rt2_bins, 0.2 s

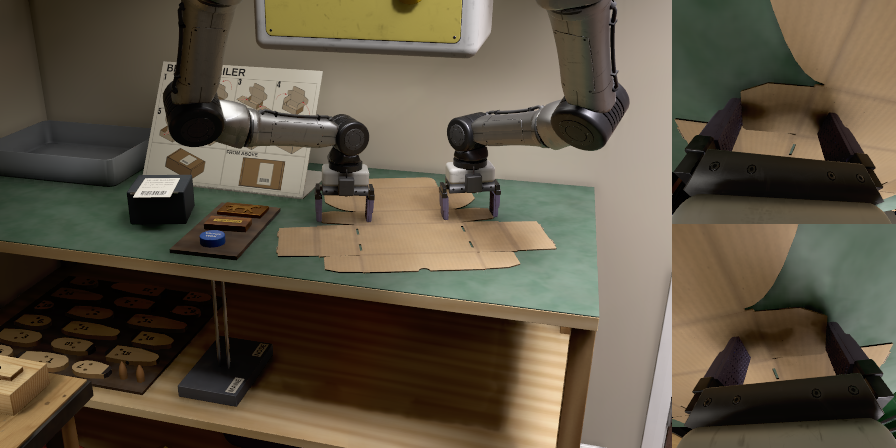R 475 -89 857, 1 -4 -100, 33 -94 4, 94. L 383 163 857, -2 4 -100, 34 -94 -4, 94. Base. Camera -1067 -268 1468, 88 27 -39, 29 -96 -1

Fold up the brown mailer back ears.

0 127 129 133 119 125 129 0 129 126 134 137 131 128 0 128 128 128
